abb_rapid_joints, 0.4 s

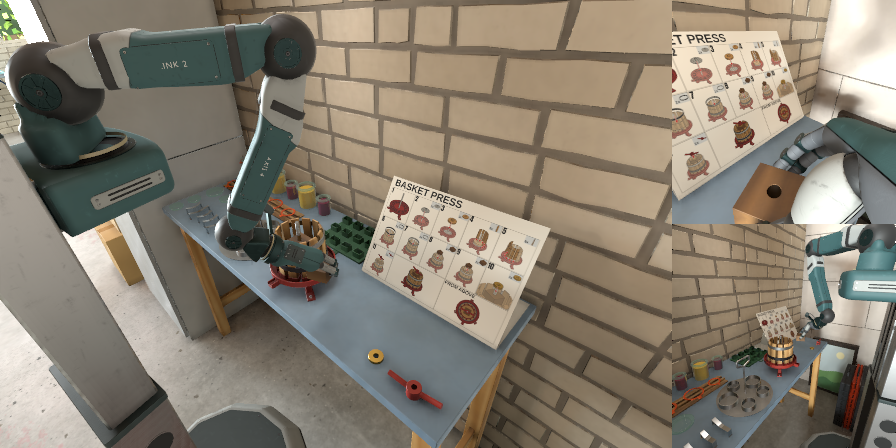R joints 42 81 130 -81 50, 351 -214 984, 57 11 -81, 18 -98 0, 50, tips 15 12 124, 24 77 125, 7 78 125. Torso joints 968. Base. Camera -130 -664 1535, 65 53 -55, 59 -80 -7
MoveAbsJ [41.9,81.1,130.2,-80.6,49.9], vmax, fine, tool0;
g_MoveTo 50.2;
Set_thumb [14.7,12.4,124.4];
Set_index [23.9,77.4,125.3];
Set_middle [6.9,77.7,125.1];
Set_torso [968.5];
Set_base [0.0,0.0,0.0];

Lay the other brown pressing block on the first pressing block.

MoveAbsJ [26.4,68.4,140.5,-78.1,50.3], vmax, fine, tool0;
g_MoveTo 35.6;
Set_thumb [15.9,18.9,123.5];
Set_index [23.2,74.6,124.5];
Set_middle [6.8,74.9,124.6];
Set_base [0.2,0.0,0.0];
